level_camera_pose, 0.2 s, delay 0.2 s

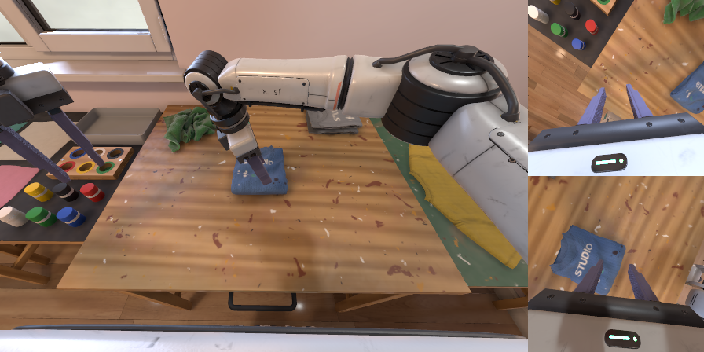R -3 380 333, 32 94 8, 26 -1 -97, 59. L -359 276 250, 0 100 0, 71 0 70, 49. Base. Camera 1306, 0 77 63, 100 0 0
R499595333532594508526499403059 L410569313500600500571500570049 B500500500

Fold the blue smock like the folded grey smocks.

R494600331542589517508515401059
